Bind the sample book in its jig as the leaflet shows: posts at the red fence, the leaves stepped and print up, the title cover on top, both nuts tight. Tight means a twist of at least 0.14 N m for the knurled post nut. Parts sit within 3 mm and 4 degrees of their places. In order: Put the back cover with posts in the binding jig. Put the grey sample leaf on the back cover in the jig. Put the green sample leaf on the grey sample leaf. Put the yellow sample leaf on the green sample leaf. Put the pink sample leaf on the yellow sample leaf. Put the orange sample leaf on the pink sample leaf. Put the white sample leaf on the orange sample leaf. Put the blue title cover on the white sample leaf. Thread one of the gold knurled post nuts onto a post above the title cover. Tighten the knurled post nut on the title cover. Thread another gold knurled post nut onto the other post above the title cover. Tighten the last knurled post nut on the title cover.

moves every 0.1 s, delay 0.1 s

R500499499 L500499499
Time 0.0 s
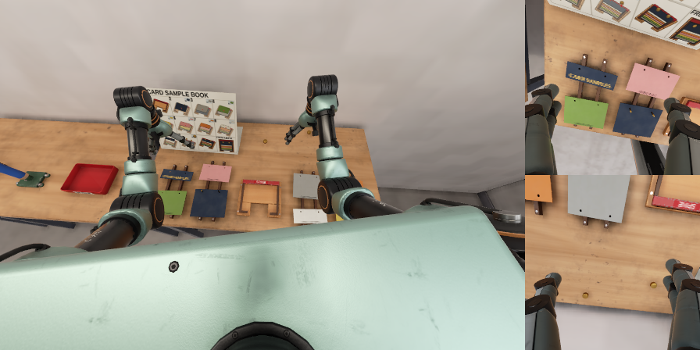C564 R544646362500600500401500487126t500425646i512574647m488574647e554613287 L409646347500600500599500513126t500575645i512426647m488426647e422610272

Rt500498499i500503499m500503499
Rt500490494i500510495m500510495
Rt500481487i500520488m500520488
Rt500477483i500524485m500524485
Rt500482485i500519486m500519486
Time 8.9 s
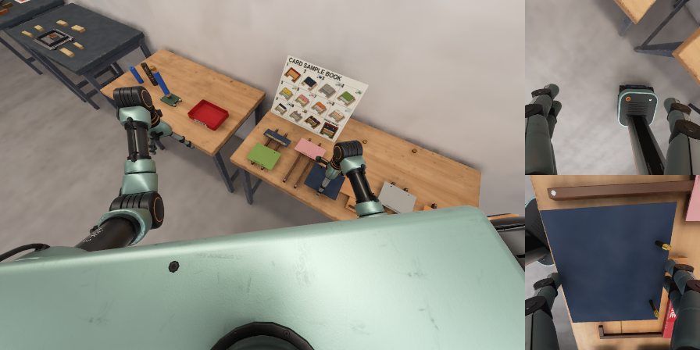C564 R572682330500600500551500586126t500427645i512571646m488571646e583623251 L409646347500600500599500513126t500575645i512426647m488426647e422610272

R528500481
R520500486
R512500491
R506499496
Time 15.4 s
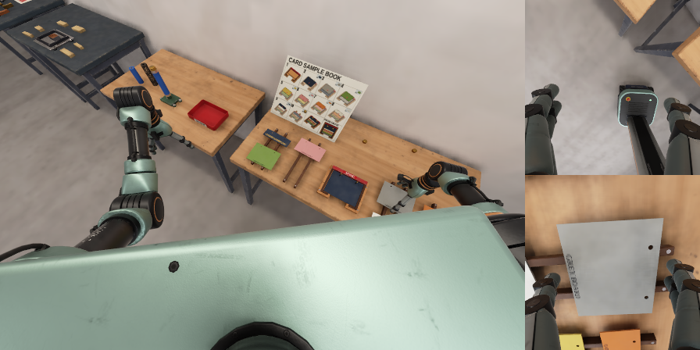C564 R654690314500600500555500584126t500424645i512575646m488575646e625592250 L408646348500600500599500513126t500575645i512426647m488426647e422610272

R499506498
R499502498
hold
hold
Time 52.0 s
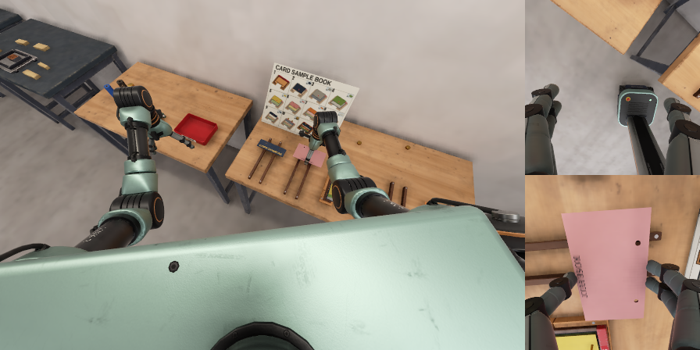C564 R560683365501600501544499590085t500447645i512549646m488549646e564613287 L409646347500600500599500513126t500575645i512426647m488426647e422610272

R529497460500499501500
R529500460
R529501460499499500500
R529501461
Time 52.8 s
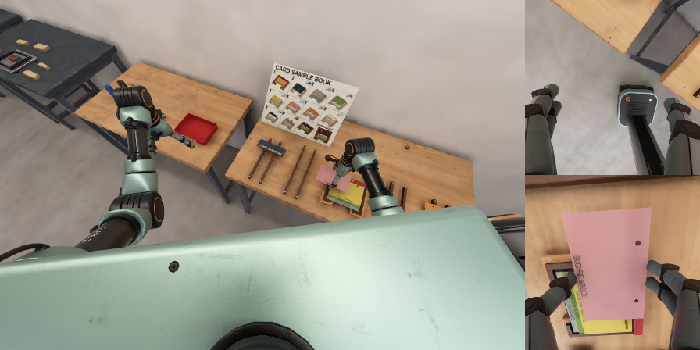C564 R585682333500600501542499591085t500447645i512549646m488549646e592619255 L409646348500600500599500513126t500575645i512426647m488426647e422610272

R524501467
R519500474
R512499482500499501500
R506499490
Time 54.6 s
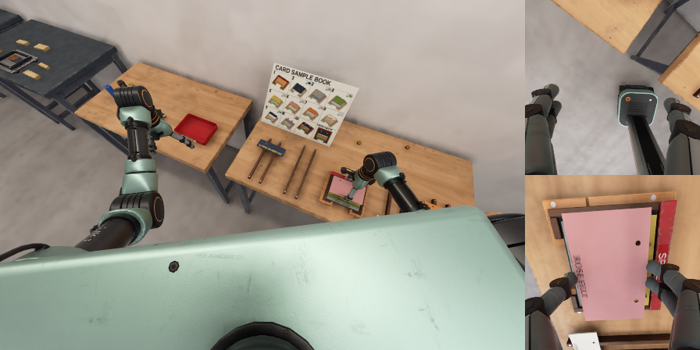C564 R598683321500600500542500591084t500448645i512549646m488549646e609610243 L409646348500600500599500513126t500575645i512426647m488426647e422610273

R505502505
R504502504
R503502502
R501502500
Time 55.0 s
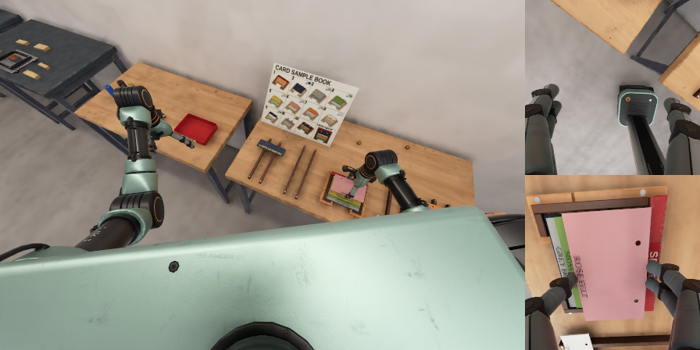C564 R600685323500600500542500591084t500447645i512548646m488549646e608610246 L409646348500600500599500513126t500575645i512426647m488426647e422610272

R500502499
R500502499500501500500
R500502499
R499502499
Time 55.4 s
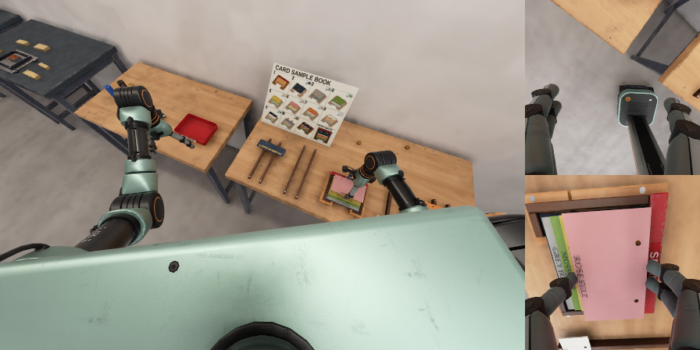C564 R600686324500600500542500591084t500447645i512548646m488549646e608611246 L409646348500600500599500513126t500575645i512426647m488426647e422610273

R499502499
R500501499
R500500499
hold
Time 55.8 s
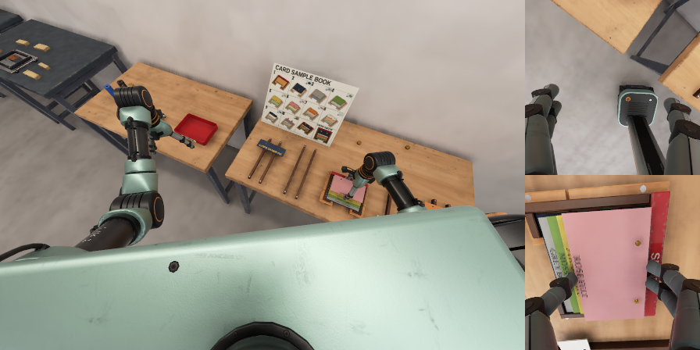C564 R600687324500600500542500591084t500447645i512548646m488549646e607611246 L409646348500600500599500513126t500575645i512426647m488426647e422610272

hold
Rt500505500i500495500m500496500
Rt500501500i500500501m500500501
Rt500499500i500502500m500502500
Rt500497500i500503500m500503500
Rt500496500i500503500m500504500
Rt500494500i500506500m500506500
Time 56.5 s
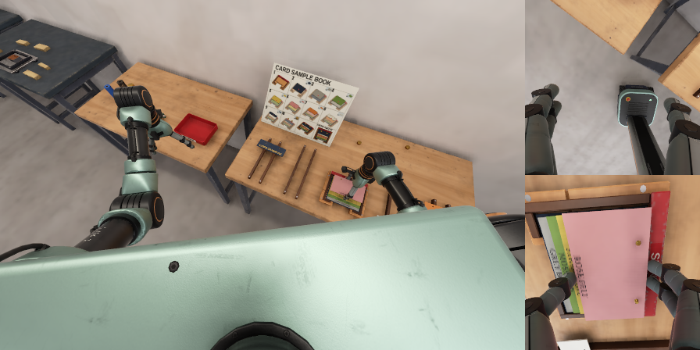C564 R600688324500600500542500591087t500446645i512550647m488551647e607611246 L409646348500600500599500513126t500575645i512426647m488426647e422610272

Rt500497500
hold
Rt500501500
hold
hold
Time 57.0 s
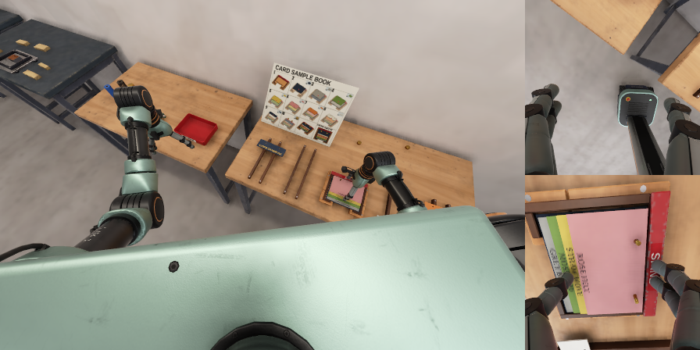C564 R600688324500600500542500591098t500442645i512556647m488556647e607611246 L409646348500600500599500513126t500575645i512426647m488426647e422610273

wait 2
R499497499
R499492499
R500485499
R507480498501499500500t500502500i500499500m500499500
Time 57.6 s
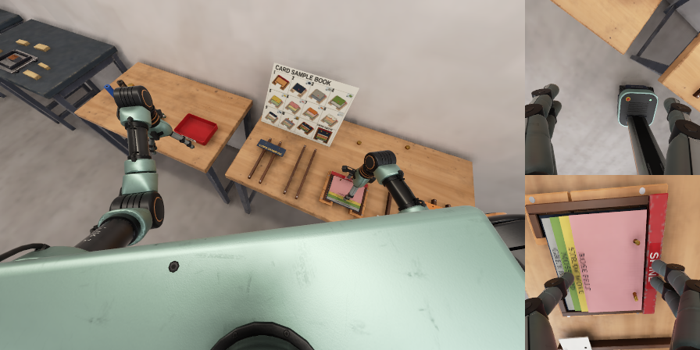C564 R600685324500600499542500591097t500442645i512556647m488557646e607611246 L409646348500600500599500513126t500575645i512426647m488426647e422610272

R519479497t500506501i500496501m500496501
R531485495500499500500t500502500i500499500m500499500
R539493495500499500500t500504500i500497500m500497500
R543499494t500506500i500495500m500495500
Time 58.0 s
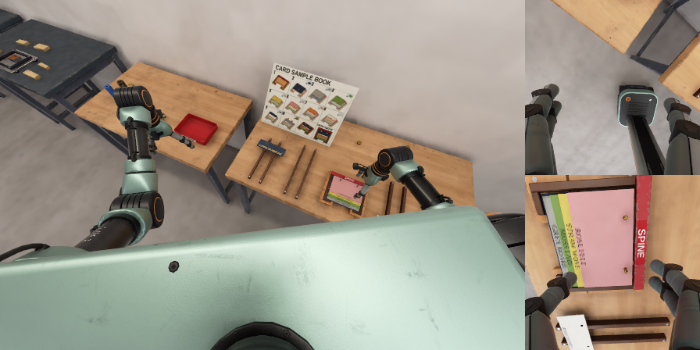C564 R608679323501600500541500591092t500446646i512554647m488555647e618602246 L409646348500600500599500513126t500575645i512426647m488426647e422610273

R544501494501499500500t500501500i500498500m500498500
R543501494i500499500m500498500
R543500494500499500500i500501500m500501500
R540500494500499500500
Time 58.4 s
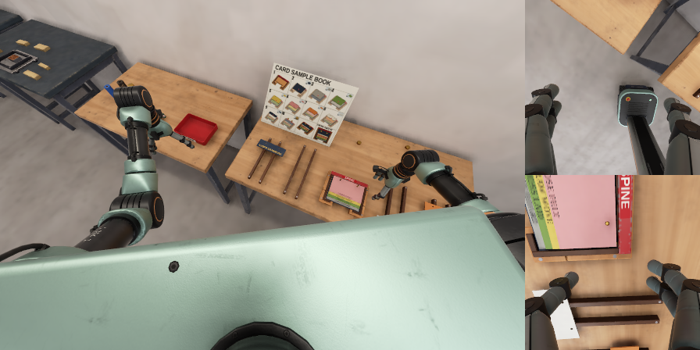C564 R627679321500600501540499592086t500448646i512551647m488552647e626592246 L408646348500600500599500513126t500575645i512426647m488426647e422610273

R537499495501499499500
R530499496501499499500
R518499496
R509499497
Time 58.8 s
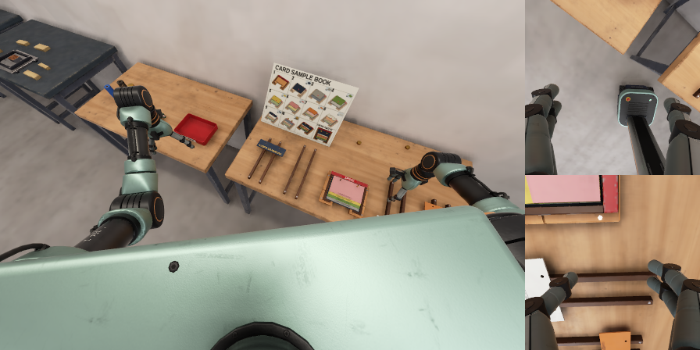C564 R643680320500600501539499592088t500447646i512552647m488552647e629587248 L408646348500600500599500513126t500575645i512426647m488426647e422610273

hold
hold
hold
hold
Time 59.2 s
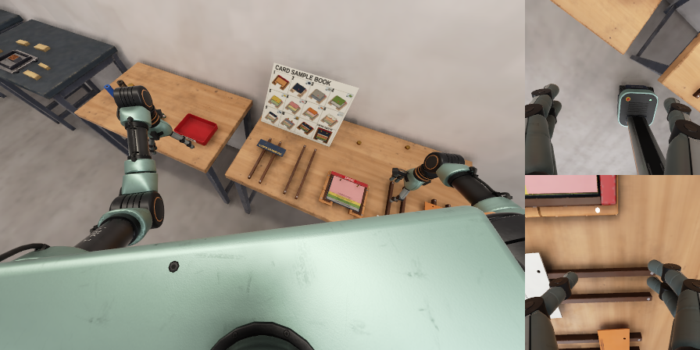C564 R646680319501600501538499592088t500447646i512552647m488552647e629587248 L408646348500600500599500513126t500575645i512426647m488426647e422610273

hold
hold
hold
R498498499
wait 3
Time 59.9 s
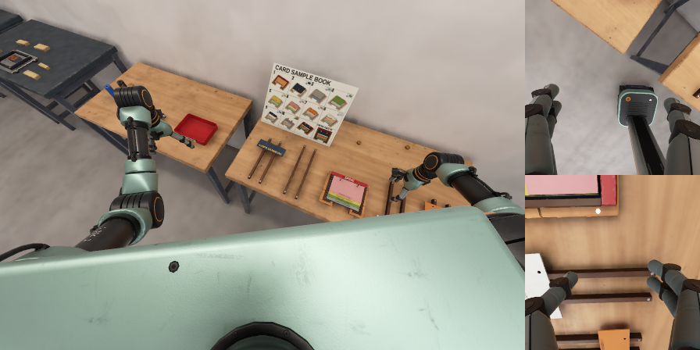C564 R645680319501600501538499592088t500447645i512552647m488552647e629587248 L408646348500600500599500513126t500575645i512426647m488426647e422610273

B499498500
B494490500
B487478500
B480467500
B475459500
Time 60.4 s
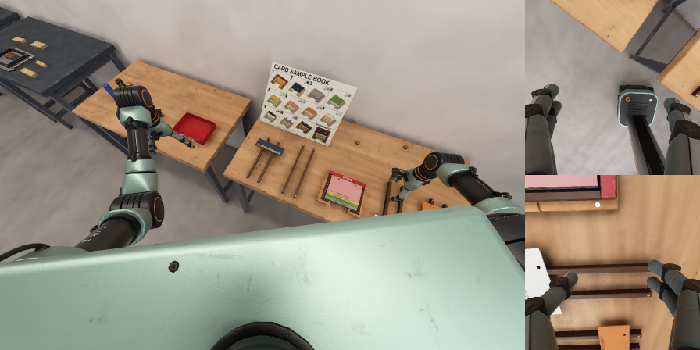C564 R647679319501600501538499592088t500447645i512552647m488552647e632586247 L410647347501600499599499513126t500575645i512426647m488426647e425610271

B470451500
B468448500
B468447500
B470450501
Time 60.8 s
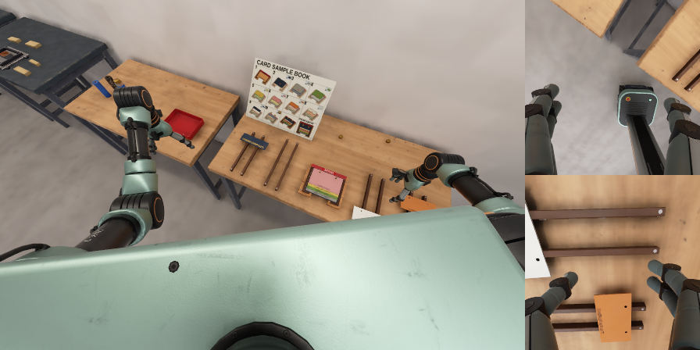C564 R645680319501600501538499592088t500447646i512552647m488552647e629586248 L408645347500600500599500513126t500575645i512426647m488426647e421610272

B472455501
B476461500
B481469500
B488481500
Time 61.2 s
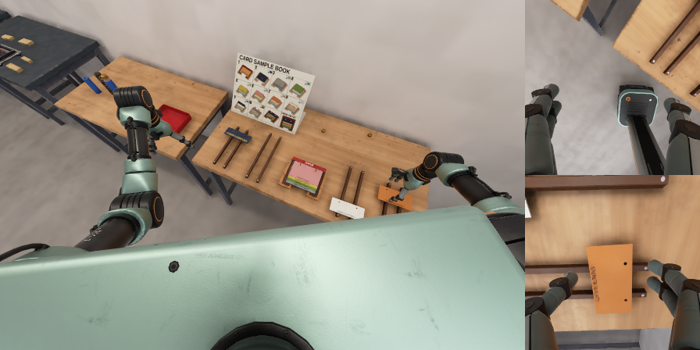C564 R645680320501600501538499592088t500447645i512552647m488552647e628587249 L408646348500600500599500513126t500575645i512426647m488426647e421610273

B495492500
hold
hold
hold
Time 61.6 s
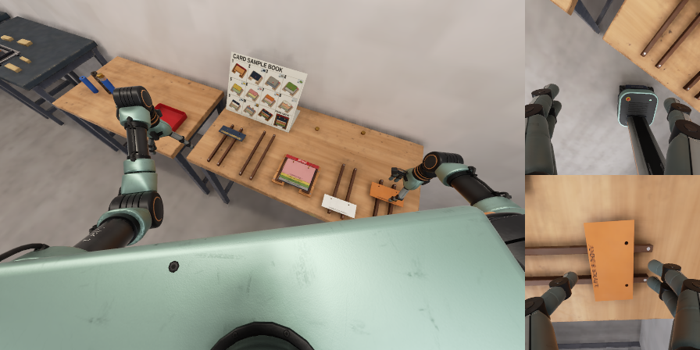C564 R644680320500600501538499592088t500447645i512552647m488552647e627587249 L407645348500600500599500513126t500575645i512426647m488426647e420610274

hold
hold
hold
hold
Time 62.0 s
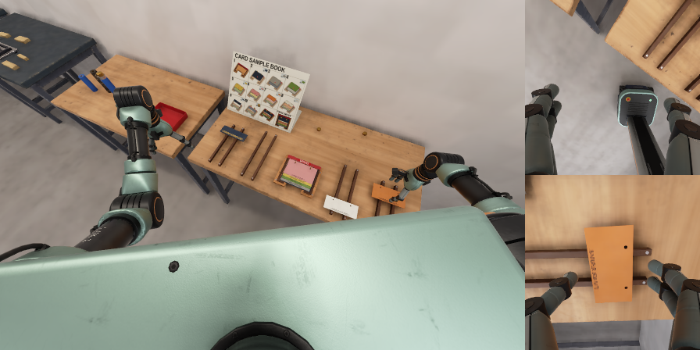C564 R646680319501600501538499592088t500447645i512552647m488552647e630586248 L409646348500600500599500513126t500575645i512426647m488426647e423610272

hold
hold
R504512496t500502500i500498500m500497500
R509525493t500504500m500498500
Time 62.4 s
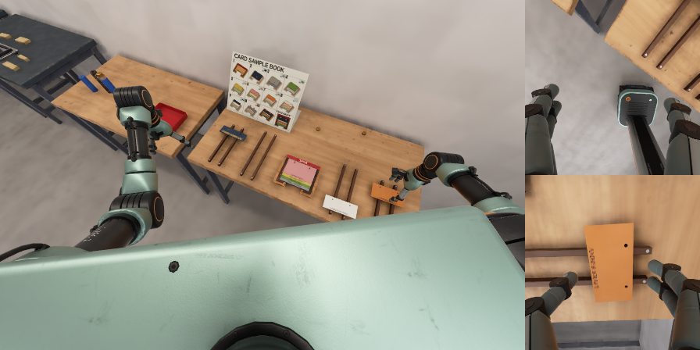C564 R645680319501600501538499592088t500447645i512552647m488552647e629587248 L408646348500600500599500513126t500575645i512426647m488426647e422610273

R506527494t500502500m500498500
R502520498500499500500t500503500m500499500
R499513499t500498500i500501500m500501500
R498506499t500502500i500498500m500497500
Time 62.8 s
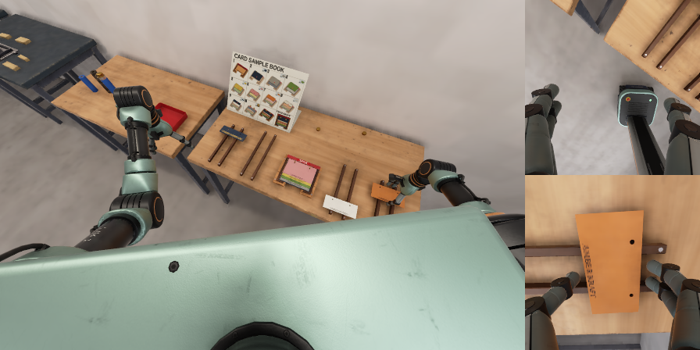C564 R648691318500600501538499592083t500450645i512550647m488550647e622595251 L408646348500600500599500513126t500575645i512426647m488426647e421610273

Rt500499500i500501500m500500499
R500499499t500503500i500498500m500497500
Rt500503500i500497500m500496500
Rt500510500i500489500m500494500
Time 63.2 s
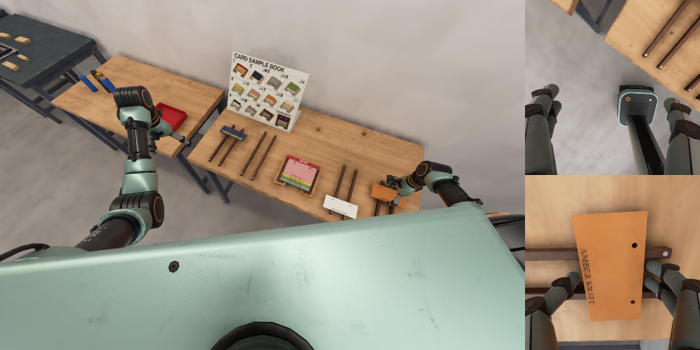C564 R648693318500600501538499593082t500450646i512550647m488549646e622597251 L409646348500600500599500513126t500575645i512426647m488426647e422610272

Rt500508500m500495500
Rt500497500i500496500m500499500
Rt500499500i500499500m500497500
Rt500502500i500498500m500496500
R499498499t500504500
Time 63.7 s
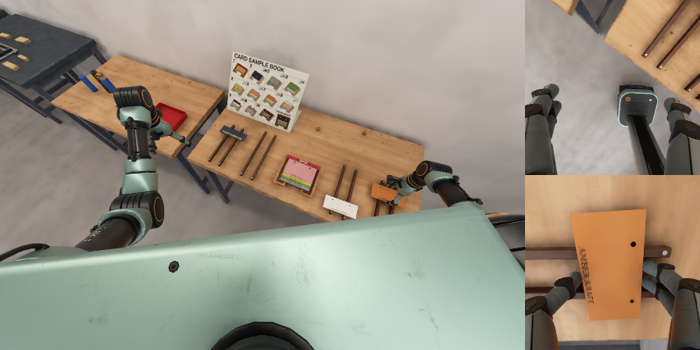C564 R648693318500600501538499593075t500453646i512544647m488545646e621597252 L408646348500600500599500513126t500575645i512426647m488426647e422610272

R499493499t500506500i500497500m500496500
R499486499
R495477499i500496500m500495500
R486471502500501500500
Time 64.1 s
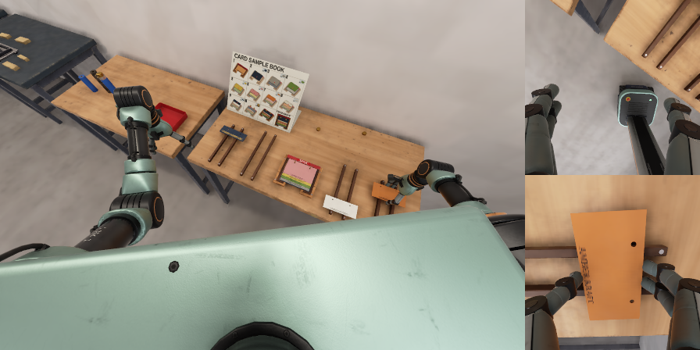C564 R648690318501600501538499593073t500454646i512544647m488544646e623595250 L408646348500600500599500513126t500575645i512426647m488426647e422610272

R469478506
R454489510
R446497512 L499500499
R446499513
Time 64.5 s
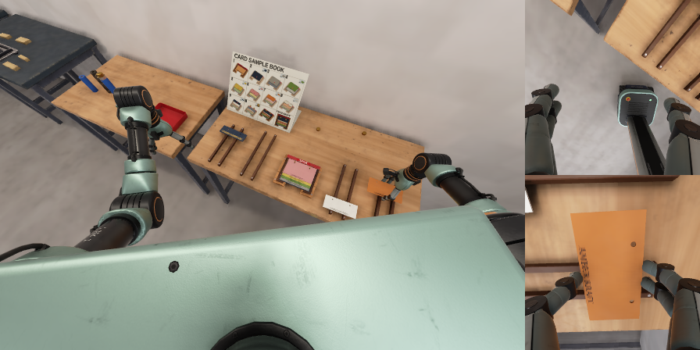C564 R635682321501600501538499592073t500454646i512544647m488544647e626591248 L408646348500600500599500513126t500575645i512426647m488426647e422610273

R446500513500501501500
R446499513
R447499512
R446500512
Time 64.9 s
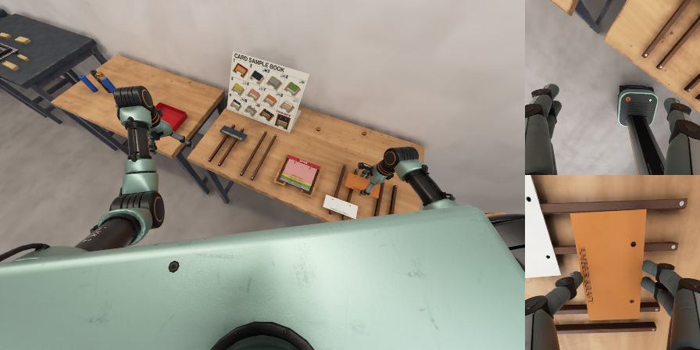C564 R612682326500600501539499592073t500454646i512544647m488544647e616604248 L409646348500600500599500513126t500575645i512426647m488426647e422610272

R446500513
R446500513499501500500
R446500513
R447500512
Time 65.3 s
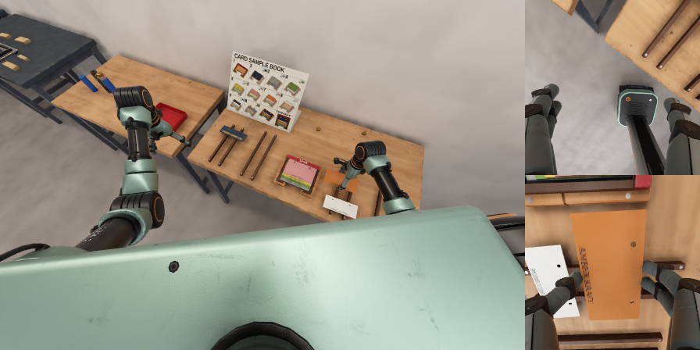C564 R591682332500600501540499592073t500454646i512544647m488544647e597617253 L409646348500600500599500513126t500575645i512426647m488426647e422610273

R446500512
R446500512
R446500512500501500500
R447500512
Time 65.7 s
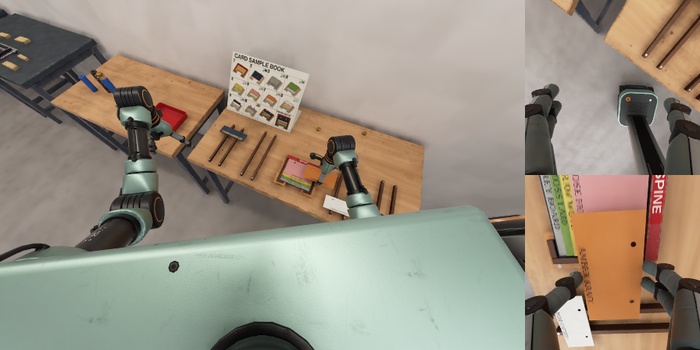C564 R565683338500600500540500592073t500454646i512544647m488544647e574624258 L409646348500600500599500513126t500575645i512426647m488426647e422610272

R458500510
R468499507
R480499504
R490500502
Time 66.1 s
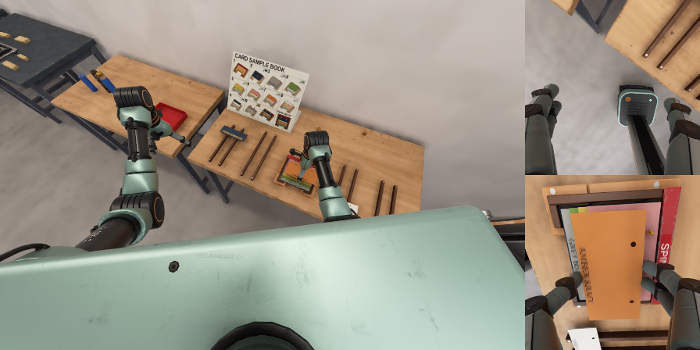C564 R546683342500600500541500591073t500454646i512544647m488544647e557624263 L409646348500600500599500513126t500575645i512426647m488426647e423610272

R496500500
hold
hold
hold
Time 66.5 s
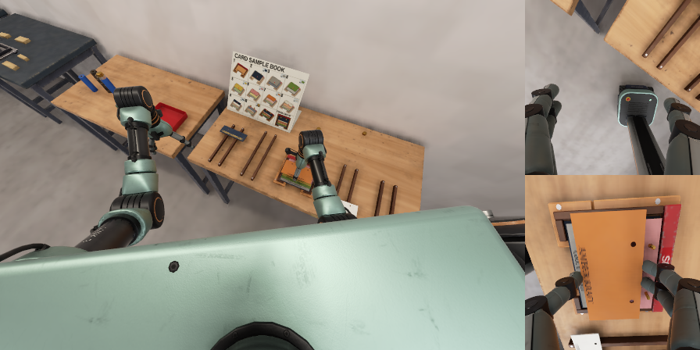C564 R543683343500600500541500591073t500454646i512544647m488544647e554624264 L409646348500600500599500513126t500575645i512426647m488426647e422610272

hold
R501499499
R503499499
hold
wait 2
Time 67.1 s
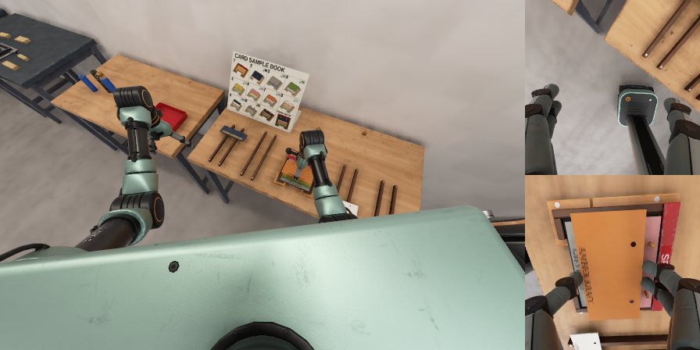C564 R543683343500600500541500591073t500454646i512544647m488544647e555624264 L409646348500600500599500513126t500575645i512426647m488426647e422610272

R504500504t500507500i500496500m500494500
R508500509t500509499i500494499m500493499
R508500509i500493499
R507501507t500510499m500492499
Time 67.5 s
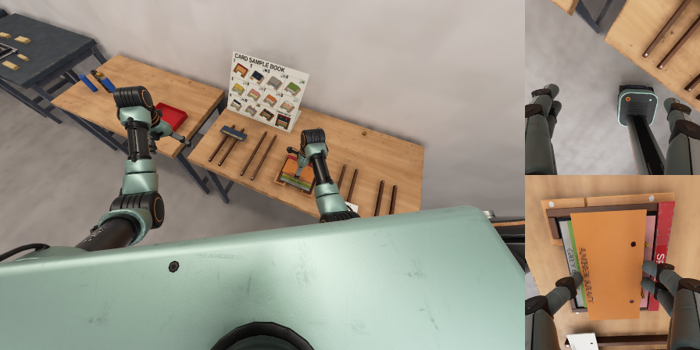C564 R544683345500600500541500591072t500454646i512544647m488543647e556623266 L409646348500600500599500513126t500575645i512426647m488426647e423610272

R505502506m500492500
R504502504
R503502502
R502501500
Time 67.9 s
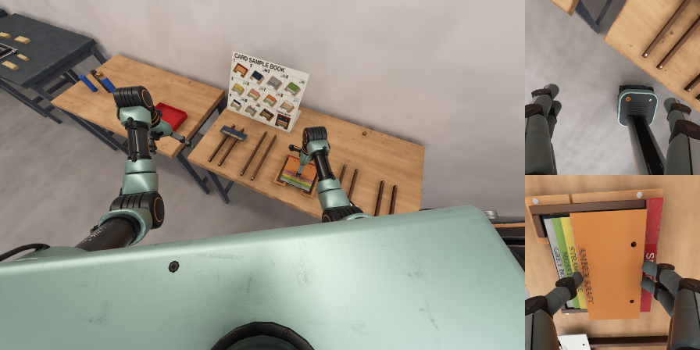C564 R547685348500600500541500591072t500455645i512543647m488543646e557622269 L409646347500600500599500513126t500575645i512426647m488426647e422610272

R501502499
R500503499
R500502499499500500500
R500501500
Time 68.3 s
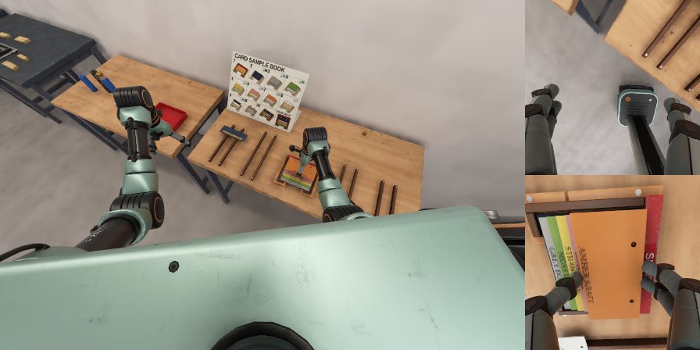C564 R547686348500600500541500591072t500455645i512543647m488543646e558622269 L409646347500600500599500513126t500575645i512426647m488426647e422610272

R501502500499500501500
R501502499
hold
hold
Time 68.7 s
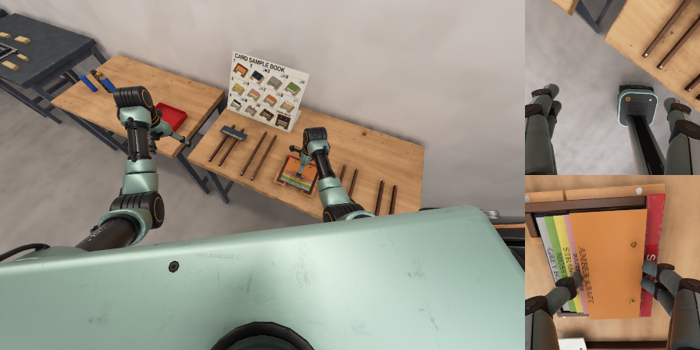C564 R548687349499600498541502591072t500455645i512543647m488543646e558622271 L409646347500600500599500513126t500575645i512426647m488426647e422610272

hold
hold
R499500499
hold
hold
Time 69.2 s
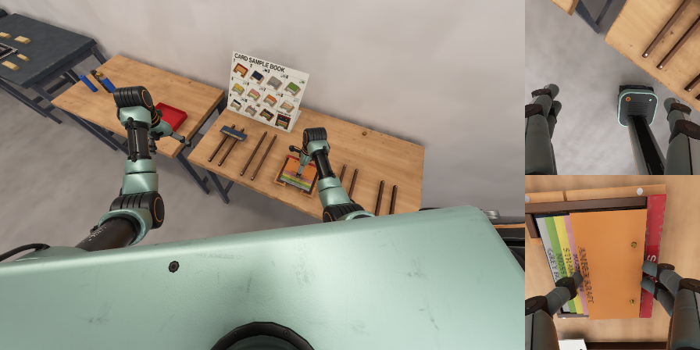C564 R547687348499600498541502591071t500455645i512543647m488543646e558622271 L409646347500600500599500513126t500575645i512426647m488426647e422610272

hold
Rt500505500i500497500m500496500
Rt500501500i500500501m500500501
R500498499t500498500i500501500m500501500
Rt500497500i500502500m500502500
Rt500496500i500504500m500504500
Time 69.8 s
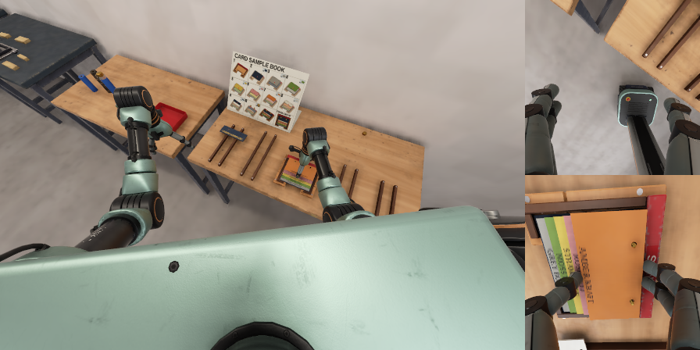C564 R547687349499600498541502591074t500454645i512545647m488545647e558622271 L409646347500600500599500513126t500575645i512426647m488426647e422610272

Rt500495500i500506500m500506500
Rt500497500
hold
hold
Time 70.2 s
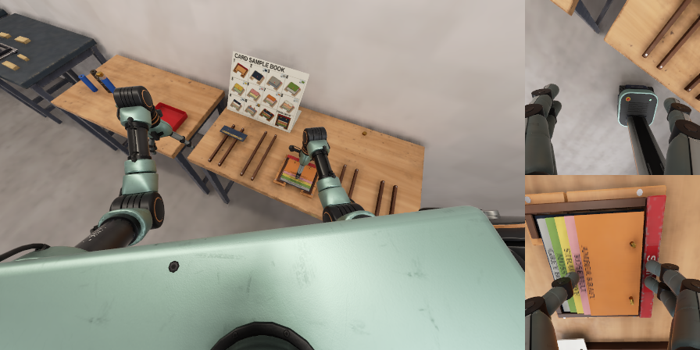C564 R547687349499600498541502591084t500449646i512550647m488550647e558622271 L409646347500600500599500513126t500575645i512426647m488426647e422610272

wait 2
R501497499
R501492499
R500485499
R505481493t500504500i500496500m500496500
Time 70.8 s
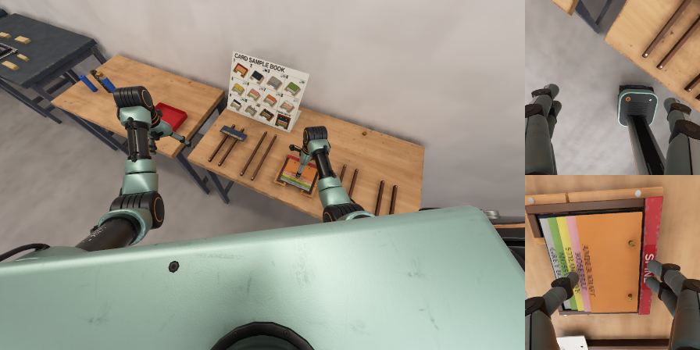C564 R547685349499600498541502591085t500449646i512551647m488551647e558622270 L409646347500600500599500513126t500575645i512426647m488426647e422610272

R512480484500499500500
R521485475i500496500m500496500
R529493467500499500500t500503500i500499500m500499500
R533499462501499500500t500501500i500499500m500499500
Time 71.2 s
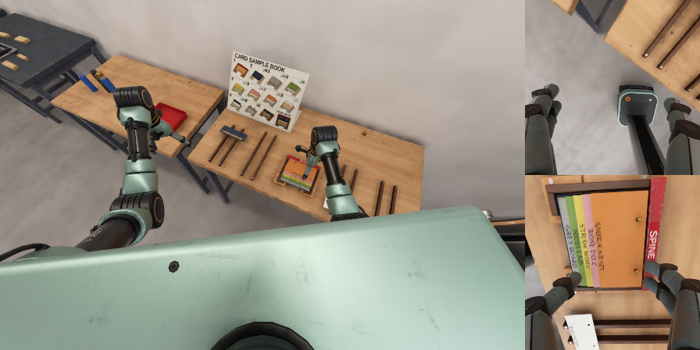C564 R554678341499600499540502592078t500452645i512547647m488547647e563624264 L409646347500600500599500513126t500575645i512426647m488426647e423610272

R534501461i500498500m500498500
R533501462500499500500t500503500i500495500m500495500
R533501462500499499500t500501500i500499500m500499500
R532501462500499499500t500499500m500501500
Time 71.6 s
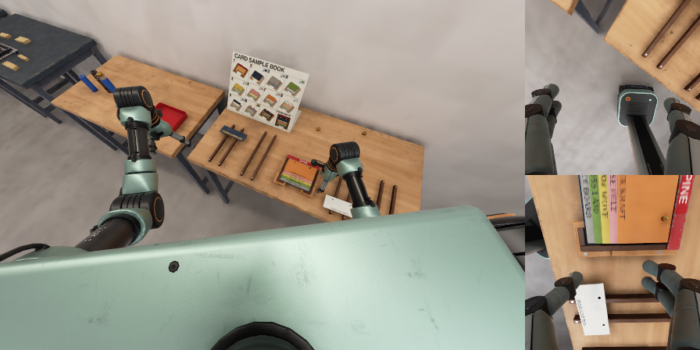C564 R569679325500600500539500592073t500454645i512544647m488544647e580624248 L409646348500600500599500513126t500575645i512426647m488426647e422610272

R532501462
R530500464500499500500
R526500470501499500500
R520500476
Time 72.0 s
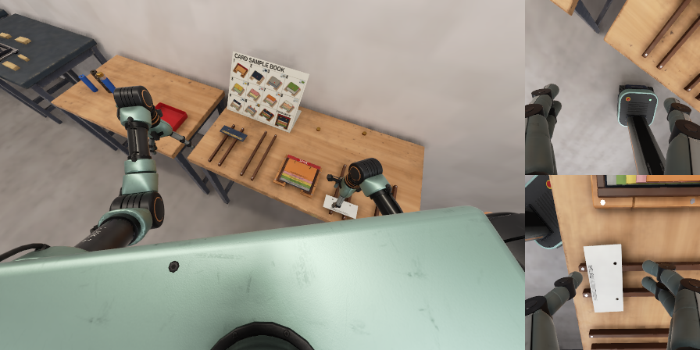C564 R582679309501600500537500593075t500453646i512545647m488546647e602614234 L409646348500600500599500513126t500575645i512426647m488426647e422610273

R512500485
R506499492
hold
hold
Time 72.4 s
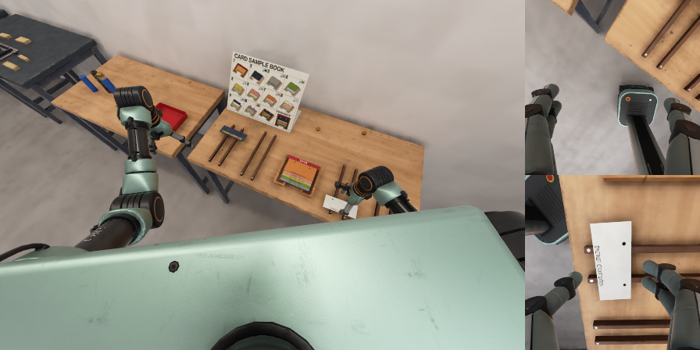C564 R587679304500600501537499593075t500453646i512545647m488546647e613605230 L409646348500600500599500513126t500575645i512426647m488426647e422610273

hold
R500500498
R502507498t500501500i500499500m500499500
R506521497t500505500i500496500m500496500
R507527497500499500500t500501500i500499500m500499500
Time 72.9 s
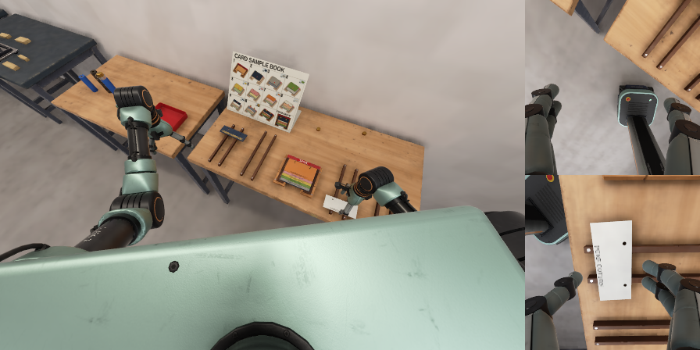C564 R588681304500600501537499593075t500453646i512545647m488546647e612606229 L409646348500600500599500513126t500575645i512426647m488426647e422610273

R504524498t500505500i500496500m500496500
R501518499t500499500i500500499m500499500
R499510499501500500500t500499500i500501500
R499504499t500499500i500501500m500501500
